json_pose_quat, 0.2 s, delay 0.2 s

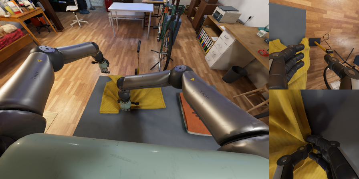R 424 98 29, 0 0 -100, -100 0 0, 0, tips 0 -13 143, 23 -7 143, 0 4 148, -23 -8 143. L 779 334 119, 38 0 -93, 93 -1 38, 47, tips 0 33 145, 23 -31 147, 0 -31 147, -23 -31 147. Base. Head 5 55. Camera 129 8 735, 57 5 -82, 9 -100 0
{"right": {"position": [0.424, 0.098, 0.029], "rotation": [0.001, 0.706, -0.709, 0.000], "gripper": 0.000, "thumb": [0.000, -0.013, 0.143], "index": [0.023, -0.007, 0.143], "middle": [0.000, 0.004, 0.148], "ring": [-0.023, -0.008, 0.143]}, "left": {"position": [0.779, 0.334, 0.119], "rotation": [0.138, 0.697, 0.691, 0.136], "gripper": 0.047, "thumb": [0.000, 0.033, 0.145], "index": [0.023, -0.031, 0.147], "middle": [0.000, -0.031, 0.147], "ring": [-0.023, -0.031, 0.147]}, "base": [0.000, 0.000, 0.000], "head": [0.088, 0.958]}

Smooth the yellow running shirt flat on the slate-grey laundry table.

{"right": {"thumb": [0.000, -0.002, 0.138], "index": [0.023, -0.008, 0.142], "middle": [0.000, -0.008, 0.143]}, "left": {"position": [0.756, 0.330, 0.120], "rotation": [0.124, 0.700, 0.693, 0.124], "gripper": 0.040, "thumb": [0.000, 0.029, 0.144], "index": [0.023, -0.029, 0.147], "middle": [0.000, -0.029, 0.147], "ring": [-0.023, -0.029, 0.147]}}
